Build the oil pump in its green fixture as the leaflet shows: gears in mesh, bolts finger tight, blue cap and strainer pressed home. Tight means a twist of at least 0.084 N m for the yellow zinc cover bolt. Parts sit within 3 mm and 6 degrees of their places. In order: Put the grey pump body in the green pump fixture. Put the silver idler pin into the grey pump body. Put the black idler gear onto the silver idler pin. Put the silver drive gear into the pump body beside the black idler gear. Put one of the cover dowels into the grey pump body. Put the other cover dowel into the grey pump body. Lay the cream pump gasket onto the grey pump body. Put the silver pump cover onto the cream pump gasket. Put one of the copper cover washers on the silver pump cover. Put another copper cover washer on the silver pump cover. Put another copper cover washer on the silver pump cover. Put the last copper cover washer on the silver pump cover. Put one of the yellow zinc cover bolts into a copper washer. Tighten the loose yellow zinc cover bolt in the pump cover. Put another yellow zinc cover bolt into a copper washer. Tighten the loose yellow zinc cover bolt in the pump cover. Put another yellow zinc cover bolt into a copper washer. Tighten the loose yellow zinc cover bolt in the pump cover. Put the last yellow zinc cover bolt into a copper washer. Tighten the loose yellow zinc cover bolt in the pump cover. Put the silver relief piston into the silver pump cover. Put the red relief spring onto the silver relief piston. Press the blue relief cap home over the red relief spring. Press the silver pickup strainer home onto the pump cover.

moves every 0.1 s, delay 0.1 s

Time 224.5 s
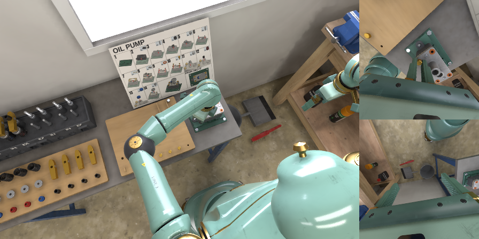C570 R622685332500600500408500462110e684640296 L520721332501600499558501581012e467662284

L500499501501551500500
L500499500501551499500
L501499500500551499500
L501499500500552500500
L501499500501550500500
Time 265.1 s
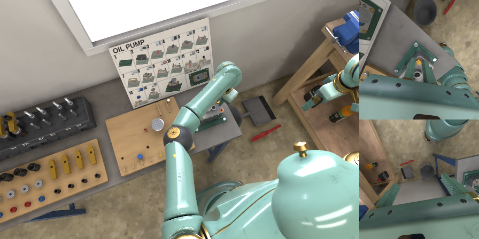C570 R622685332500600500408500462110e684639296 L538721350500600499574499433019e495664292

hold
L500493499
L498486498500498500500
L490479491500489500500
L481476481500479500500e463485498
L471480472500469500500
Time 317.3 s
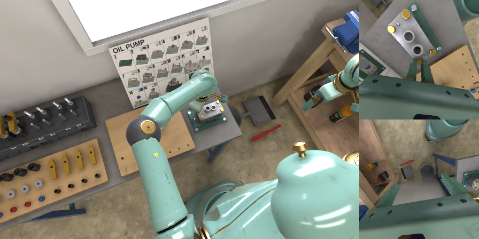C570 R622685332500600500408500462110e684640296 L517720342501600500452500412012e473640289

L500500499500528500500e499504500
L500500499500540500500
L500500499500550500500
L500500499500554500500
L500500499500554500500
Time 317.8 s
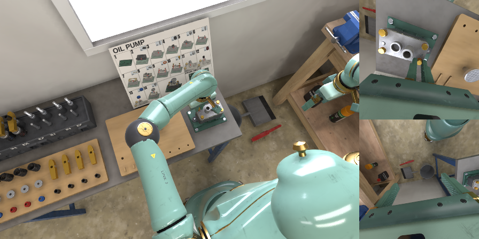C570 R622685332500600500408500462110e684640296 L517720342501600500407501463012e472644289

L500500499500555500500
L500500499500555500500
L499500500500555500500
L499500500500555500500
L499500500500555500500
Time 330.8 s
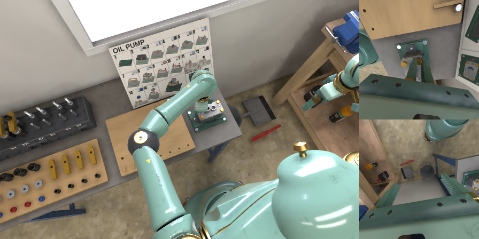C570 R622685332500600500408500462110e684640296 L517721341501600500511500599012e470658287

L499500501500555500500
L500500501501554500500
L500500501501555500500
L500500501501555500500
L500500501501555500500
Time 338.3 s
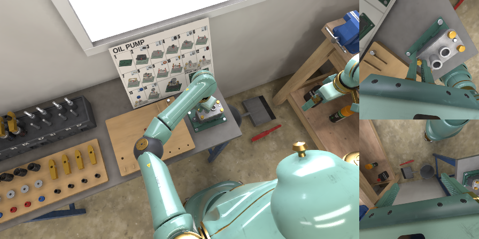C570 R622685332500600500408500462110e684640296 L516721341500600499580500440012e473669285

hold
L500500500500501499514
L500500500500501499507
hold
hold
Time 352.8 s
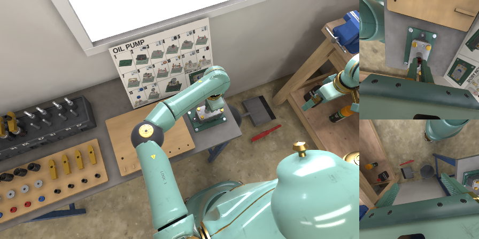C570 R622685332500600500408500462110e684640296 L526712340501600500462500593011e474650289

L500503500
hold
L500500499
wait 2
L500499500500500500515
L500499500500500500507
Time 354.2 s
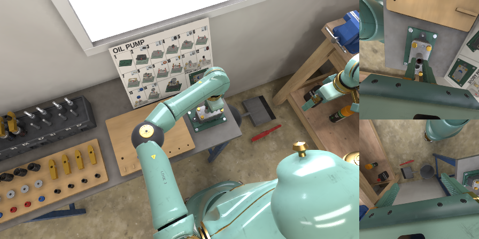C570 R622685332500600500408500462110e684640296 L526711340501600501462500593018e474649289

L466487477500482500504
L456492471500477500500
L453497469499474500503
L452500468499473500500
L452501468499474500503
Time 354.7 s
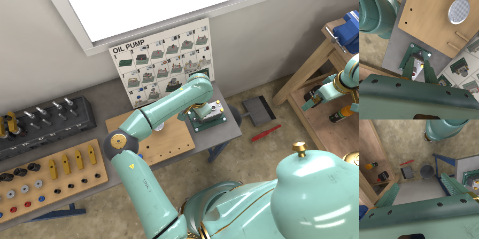C570 R622685332500600500408500462110e684640296 L509707329500600501435499576025e456643280

L452502468499474500500
L452503468499473500500
L452506468499473500500
L452509468499474500500
L454512469499475500500
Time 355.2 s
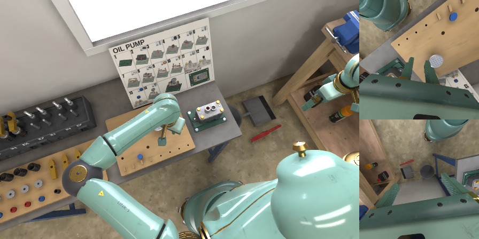C570 R622685332500600500408500462110e684640296 L481709310500600501405500531028e433640254

L455516470499475500505
L457522472499476500500
L460527474499478500496
L468530478499483500500
L479529485500488501500
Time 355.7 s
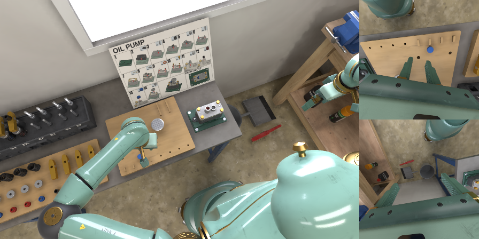C570 R622685332500600500408500462110e684640296 L460719296501600500400501491030e426645235

L489523492500493501500
L495515497
L498507499
hold
hold
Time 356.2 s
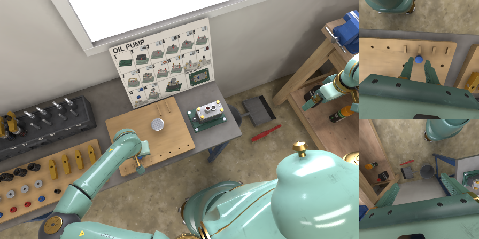C570 R622685332500600500408500462110e684640296 L454729292500600500402500479030e425649230

hold
L500505500
L500510501
L501510501
L501506500
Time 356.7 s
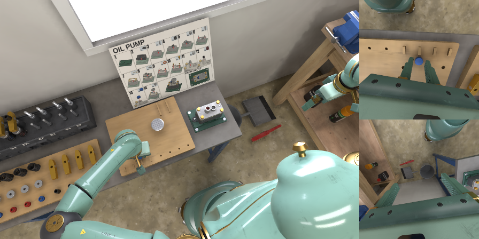C570 R622685332500600500408500462110e684640296 L454732292500600500402500480030e425650231

L500503499
hold
L500500500
L500500500501500500480
hold
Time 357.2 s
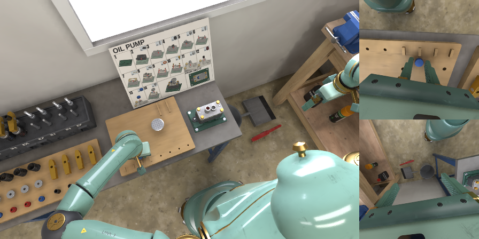C570 R622685332500600500408500462110e684640296 L454734292500600500402500480030e425651232

L500499500
hold
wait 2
L501492500
L504483502
L512472507
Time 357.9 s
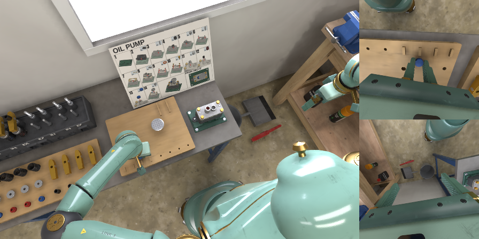C570 R622685332500600500408500462110e684640296 L454732292500600501402500480020e425651231

L522465514
L531466520
L538470524
L542476526
L544481528
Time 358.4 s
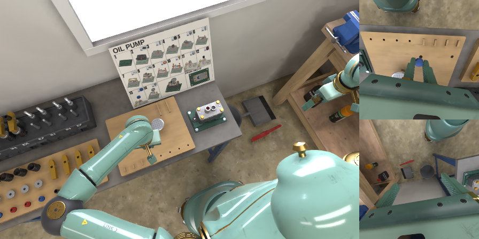C570 R622685332500600500408500462110e684640296 L467716301500600501402500480020e428644242

L545485529
L545488529
L546491529
L546493529
L546496529
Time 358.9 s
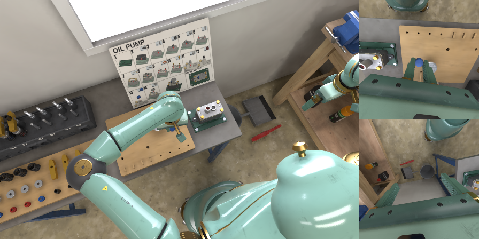C570 R622685332500600500408500462110e684640296 L491708317500600500402500480020e442638266

L546498530
L547500530
L545501529
L540503526
L532506521
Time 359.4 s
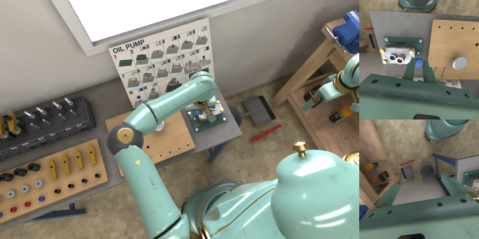C570 R622685332500600500408500462110e684640296 L516708333500600500402500480020e465638285

L520508513
L510508507
L502506502
hold
L499500500
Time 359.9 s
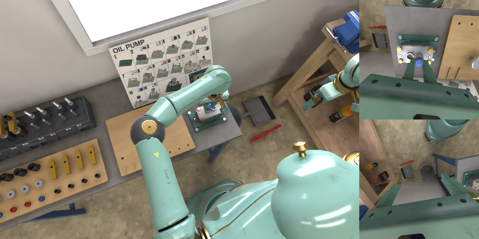C570 R622685332500600500408500462110e684640296 L526711340500600500402500480020e475642290

hold
hold
L500501499
L500502500
L500504500
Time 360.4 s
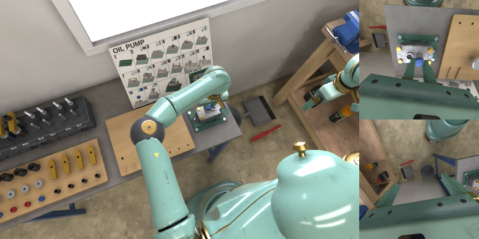C570 R622685332500600500408500462110e684640296 L526712340500600501402500480020e475642290

L500504500
L499504499
L500504499
L500504500
L500506500
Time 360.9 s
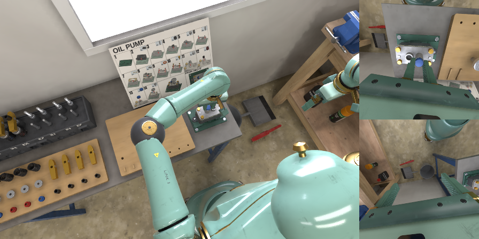C570 R622685332500600500408500462110e684640296 L526713340500600501402501480020e475643290

L500508500
L500508500
L500500500
L500499500
hold
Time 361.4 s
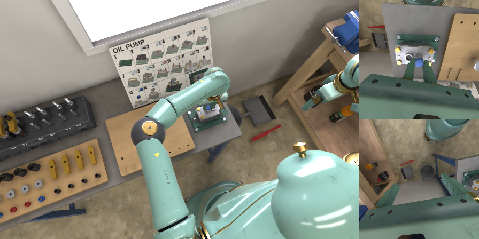C570 R622685332500600500408500462110e684640296 L526714340500600500402500480021e476644290

hold
hold
hold
hold
hold
L500498500
hold
hold
L500499500
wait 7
L500500500500500500515
L500500500500500500509
hold
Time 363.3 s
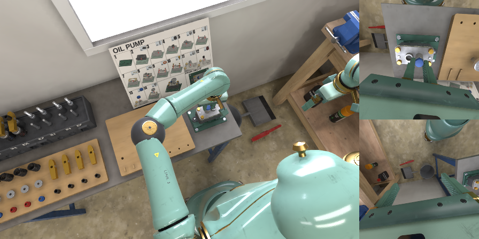C570 R622685332500600500408500462110e684640296 L526714340500600500402500480032e476644290

hold
hold
L500499499
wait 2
L500499499
L500493500
L497486499500500500504
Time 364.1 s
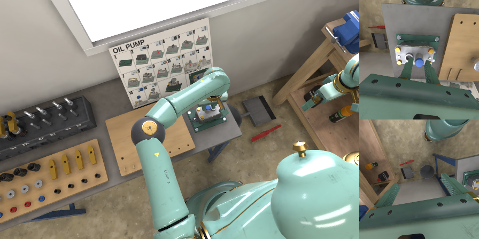C570 R622685332500600500408500462110e684640296 L526713340500600500402500480030e476643290

L484485495
L469487491500500500514
L458491489
L453496487499500500513
L452500487
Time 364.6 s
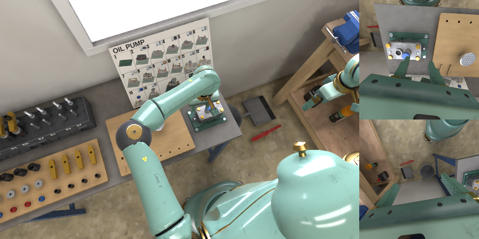C570 R622685332500600500408500462110e684640296 L514707337500600501402501480048e465639285

L452502487500500500506
L451506487
L452509487
L455513487499500500500
L458517488
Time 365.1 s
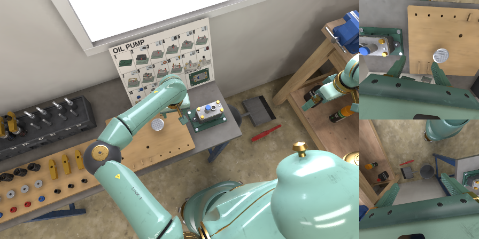C570 R622685332500600500408500462110e684640296 L489709330501600501402501480066e447641272

L466520491
L476521493
L487517496
L495511498
L499505499
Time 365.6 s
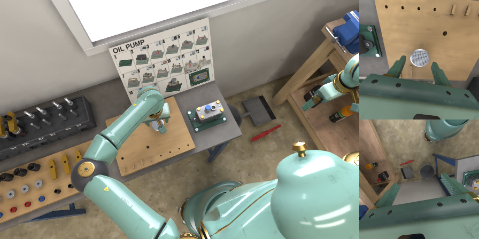C570 R622685332500600500408500462110e684640296 L473720325501600500402501480066e439647263

hold
hold
L500504500500499500500
L500509500
L501512500
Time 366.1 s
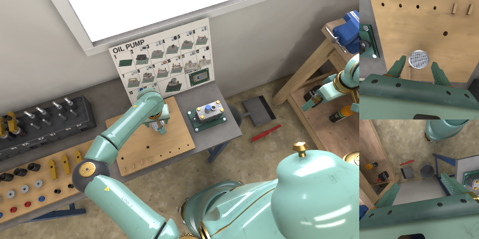C570 R622685332500600500408500462110e684640296 L472722325501600500402501479066e439649263

L501512500
L500510500
L499506500
hold
L500500499
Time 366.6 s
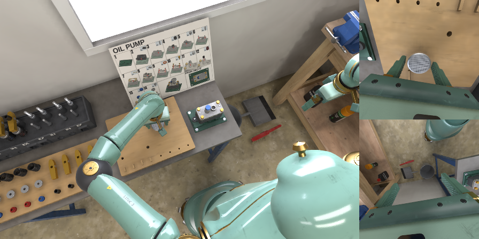C570 R622685332500600500408500462110e684640296 L472727325501600500402501479066e440652264

L500500499500500500477
hold
hold
hold
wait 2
L500493500
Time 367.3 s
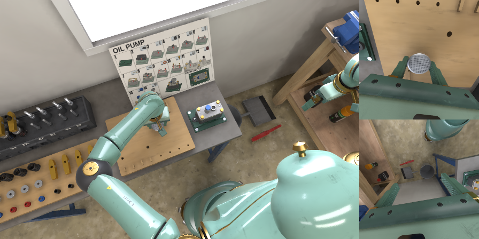C570 R622685332500600500408500462110e684640296 L472727325501600500402501479054e440652264

L501484500
L502471500
L504461501
L515458504
L526460507
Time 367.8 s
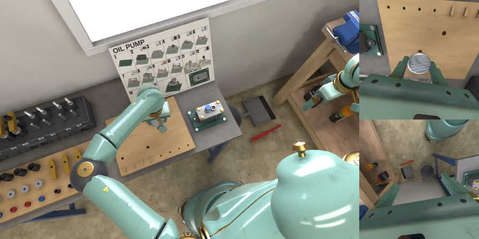C570 R622685332500600500408500462110e684640296 L474714326501600501402501479054e439646263

L536467509
L542473511
L545480512
L547484513
L548488513
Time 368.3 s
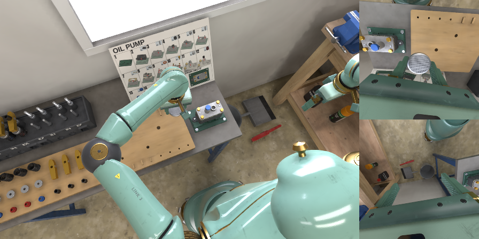C570 R622685332500600500408500462110e684640296 L495699332501600500402501479054e449635274

L548490513
L548494513
L548497513
L548501512
L545506511
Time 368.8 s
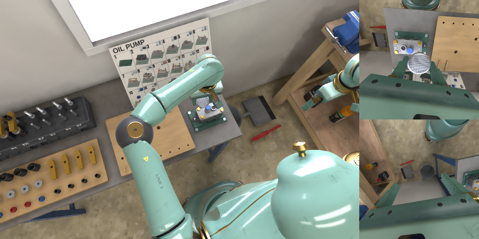C570 R622685332500600500408500462110e684640296 L521696339501600499402501479054e469632286

L532515508
L517522505
L506520502
L501514500
hold
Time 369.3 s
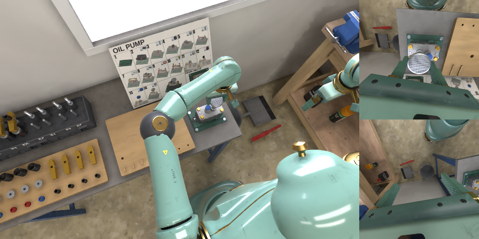C570 R622685332500600500408500462110e684640296 L533704343501600500402501479054e482638292

L500501499
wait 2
L499500500
L499502500
L500503499
L500503499500501500500
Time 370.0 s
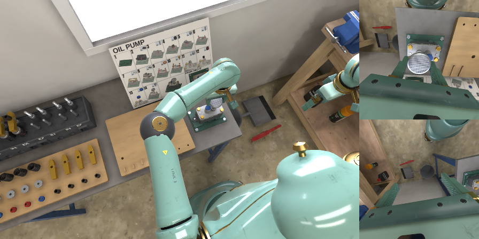C570 R622685332500600500408500462110e684640296 L533706343501600500402501479054e482639292

L500504499
L500504500
L500504500
L500504499
L500505499
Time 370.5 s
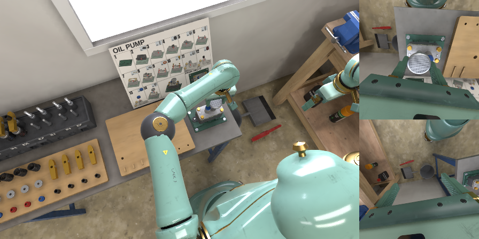C570 R622685332500600500408500462110e684640296 L533708343501600500402501480054e482641292

L500504499
L500504500
L500505500
L500506500
L500508499
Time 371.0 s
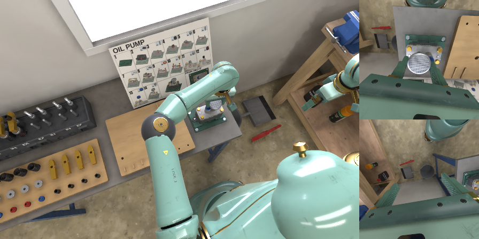C570 R622685332500600500408500462110e684640296 L533710343501600500402501480054e483642292

L500500500
hold
hold
hold
hold
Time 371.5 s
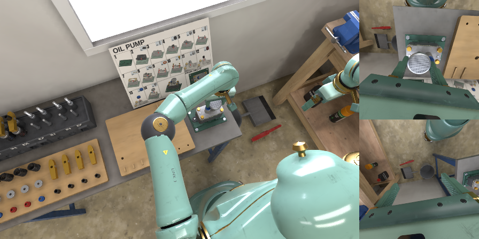C570 R622685332500600500408500462110e684640296 L533710343501600500402501480054e483642292

hold
L500499499
L500498499
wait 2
L500498500500500500515
L500498500500500500511
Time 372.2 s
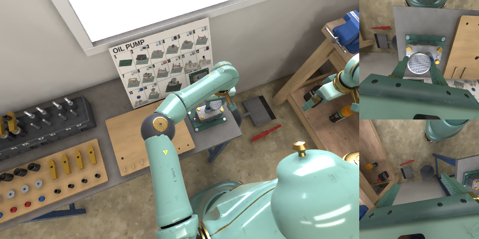C570 R622685332500600500408500462110e684640296 L533710343501600500402501480054e482642292

hold
L500500499
hold
hold
hold
L500493500
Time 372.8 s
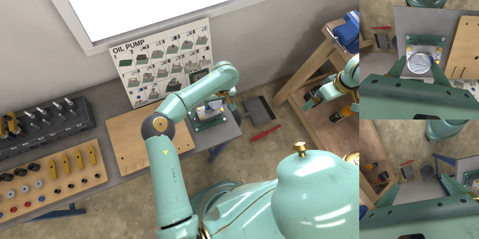C570 R622685332500600500408500462110e684640296 L533710343501600500402501480065e482642292

L500484500
L500471498
L501461496
L504456491
L506456485
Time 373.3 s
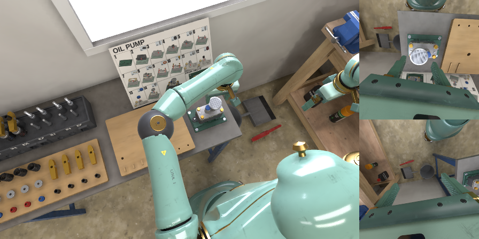C570 R622685332500600500408500462110e684640296 L533696342501600500402501480065e482635291

L508465479
L509476477
L507488481
L505495487
hold
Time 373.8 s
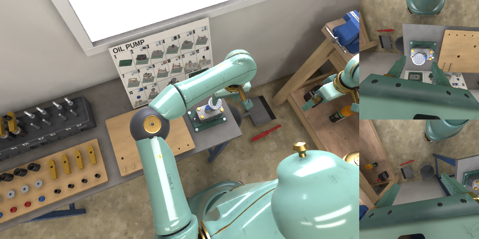C570 R622685332500600500408500462110e684640296 L537682332501600500402501480065e480622288

hold
L500500499
hold
hold
hold
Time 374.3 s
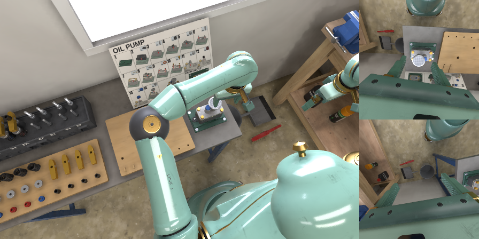C570 R622685332500600500408500462110e684640296 L538682331501600500402501480065e479622288

hold
hold
hold
hold
hold
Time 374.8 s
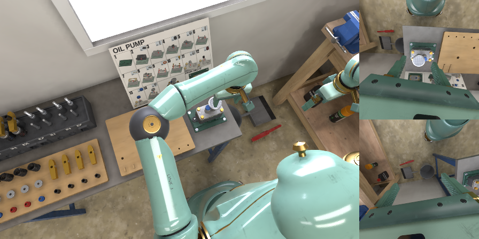C570 R622685332500600500408500462110e684640296 L538682331501600500402501480065e479622288

done
